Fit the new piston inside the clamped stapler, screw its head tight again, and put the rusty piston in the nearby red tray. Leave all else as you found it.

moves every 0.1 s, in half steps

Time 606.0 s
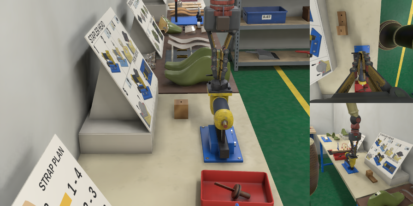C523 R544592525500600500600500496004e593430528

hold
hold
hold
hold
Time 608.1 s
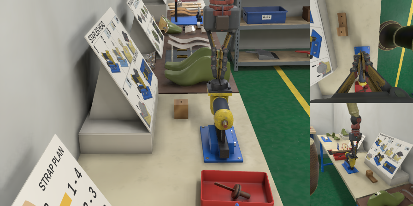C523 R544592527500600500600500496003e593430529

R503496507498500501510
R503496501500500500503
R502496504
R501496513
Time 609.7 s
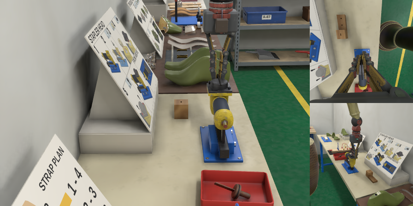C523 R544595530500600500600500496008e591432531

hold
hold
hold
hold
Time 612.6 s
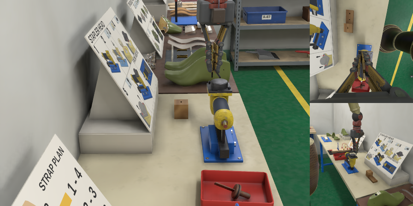C523 R540587524500600501600500509003e594428528

R496500502
R491504500
R491506500
R496506500
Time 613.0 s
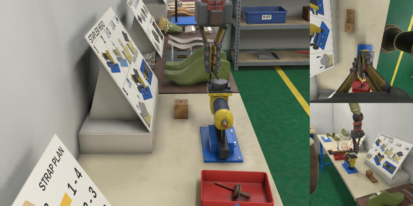C523 R538588524500600501600500509003e592429527

R501502502
hold
hold
hold
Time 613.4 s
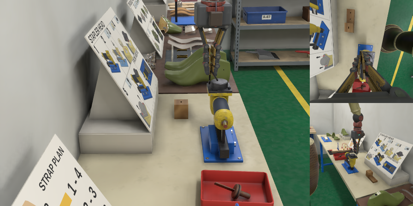C523 R538589524500600501600500509003e592430527

R503498501
R503500501
R503506501
R503506501
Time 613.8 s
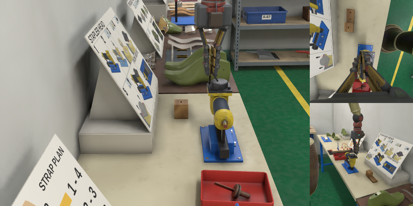C523 R538590523500600501600500509003e592430527

hold
hold
hold
R503500503
hold
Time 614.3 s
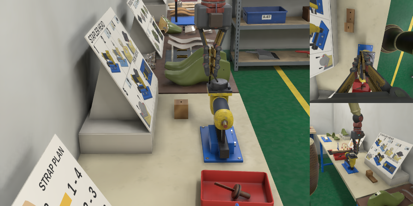C523 R538590523500600501600500509003e591430527

R501500502
hold
R502500499
R504500500
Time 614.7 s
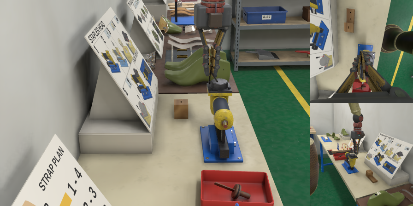C523 R538590523500600501600500509003e591431527

R505500502
R505500502498500501500
R504500505
R503500503
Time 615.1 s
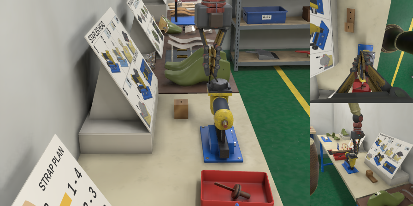C523 R538590523499600501600501509003e592430527

R503502501
hold
hold
hold
R505502502500496500500
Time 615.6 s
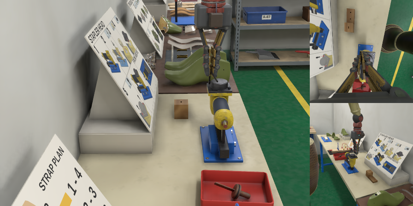C523 R538590523499600501600500509003e591430527

R505502502500480500500
R505502502500464500500
R505502502499454498500
R505502502500452500500
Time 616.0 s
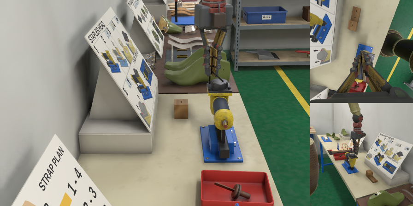C523 R538590523500600501596500529003e592430527

R505502502500450500500
R505502502500450500500
R505502502500450500500
R506502504500450500500
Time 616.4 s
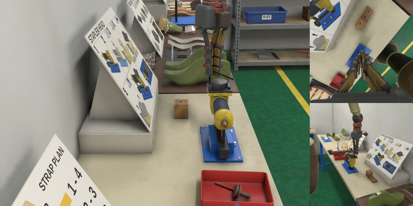C523 R539590524499600501581500559003e592430527

R506502504500450500500
R506502504500450500500
R506502504500450500500
R503502503500450500500
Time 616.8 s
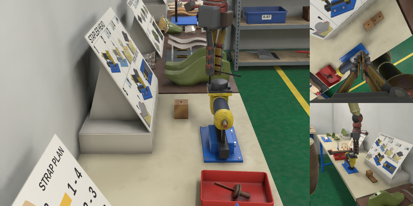C523 R539590524499600500557500582003e592430528

R503502503499450498500
R504500505500454500500
R503500503500470500500
hold
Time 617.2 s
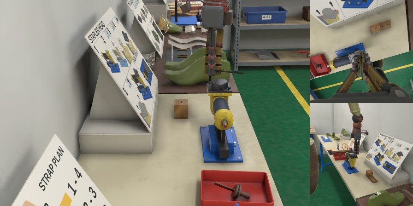C523 R540590524499600500530501595003e592430528

hold
R503494501500510500500
R503490501500524500500
R503488503498544501500
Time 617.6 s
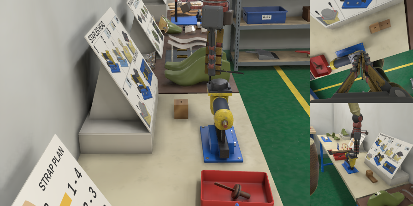C523 R540590524500600500536500593003e592430528

R503490503497564499500
R505492502497582499500
R504492500499592498500
R503492501500586500500
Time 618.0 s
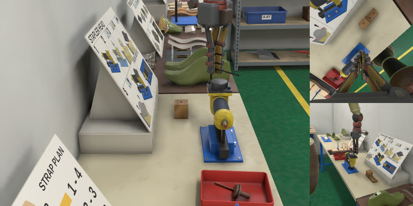C523 R540588524500600500578500563003e593429528

R503492501500574500500
R503494501498556501500
R503496501498538501500
R503496503498520501500
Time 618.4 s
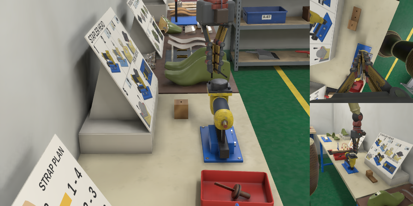C523 R540588524500600500596500526003e594428528

R503496503500508500500
hold
hold
hold
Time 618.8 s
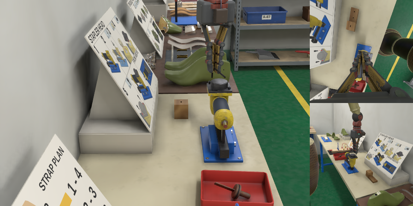C523 R540588524500600500597500523003e594428528

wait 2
R496500500
R490502498
R492504497
R497504499
